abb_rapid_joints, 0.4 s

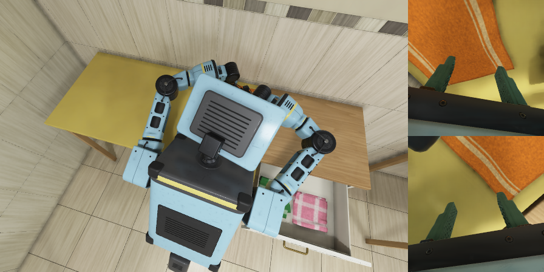R joints 134 30 -85 101 -83 87 13, 524 -79 937, 12 17 -98, 86 -51 2, 65. L joints 142 12 -101 71 102 -93 -63, 600 72 934, 7 12 -99, -86 51 0, 65. Torso joints 302. Base. Camera -59 -57 1787, 40 15 -90, 34 -94 -1
T_ROB_R: MoveAbsJ [134.1,30.3,-85.1,101.5,-83.0,86.5,12.8], vmax, fine, tool0;
T_ROB_R: g_MoveTo 65.1;
T_ROB_L: MoveAbsJ [142.3,11.7,-101.3,71.5,102.2,-92.8,-63.0], vmax, fine, tool0;
T_ROB_L: g_MoveTo 65.0;
Set_torso [301.6];
Set_base [0.0,0.0,0.0];

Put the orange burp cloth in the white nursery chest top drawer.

T_ROB_R: MoveAbsJ [134.1,28.8,-85.7,102.9,-87.6,83.1,29.2], vmax, fine, tool0;
T_ROB_R: g_MoveTo 68.1;
T_ROB_L: MoveAbsJ [140.6,7.0,-101.6,62.7,96.8,-91.4,-80.2], vmax, fine, tool0;
T_ROB_L: g_MoveTo 68.0;
Set_base [0.2,0.0,0.0];
